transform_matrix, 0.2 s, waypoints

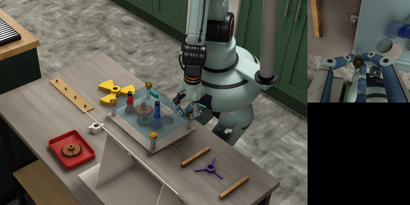R 257 170 67, 0 0 -100, -30 -95 1, 21, tips 0 -18 146, 16 6 145, -10 18 145. Base. Camera 1171 1030 1115, -51 -59 -63, -77 64 2
matrix: 0.953 -0.304 -0.003 0.257 -0.304 -0.953 -0.005 0.170 -0.002 0.005 -1.000 0.067; gripper: 0.021; thumb: 0.000 -0.018 0.146; index: 0.016 0.006 0.145; middle: -0.010 0.018 0.145
base: 0.000 0.000 0.000

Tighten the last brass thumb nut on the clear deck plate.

matrix: 0.952 -0.306 -0.006 0.255 -0.306 -0.952 -0.006 0.171 -0.004 0.007 -1.000 0.068; gripper: 0.026; thumb: 0.000 -0.022 0.146; index: 0.018 0.007 0.145; middle: -0.014 0.019 0.146
